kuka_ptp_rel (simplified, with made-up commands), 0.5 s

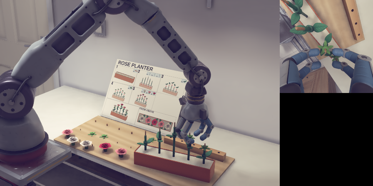R joints 45 41 98 0 39 -19, 651 -412 158, 1 -1 -100, 90 -44 1, 29, tips 19 -23 131, 18 22 131, -18 22 131, -18 -22 131. Torso joints 499. Base. Camera -416 -927 802, 76 53 -37, 57 -82 0

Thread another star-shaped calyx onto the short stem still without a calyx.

PTP_REL {A1 -4.04, A2 -7.56, A3 4.94, A4 -0.32, A5 2.96, A6 7.57}
GRIP(30.7)
SET_thumb({thumb_x 0.0, thumb_y -1.1, thumb_z 0.0})
SET_index({index_x 0.0, index_y 0.7, index_z 0.1})
SET_middle({middle_x 0.0, middle_y 1.7, middle_z 0.1})
SET_ring({ring_x 0.0, ring_y -2.1, ring_z -0.2})
